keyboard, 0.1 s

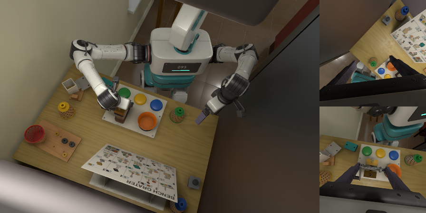R -69 958 448, 14 90 41, 95 -1 -32, 97. L 330 812 341, 0 100 0, -81 0 -58, 128. Base. Camera 1171, 12 91 40, 99 -13 0

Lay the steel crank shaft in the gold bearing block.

R> a1 f6 x12
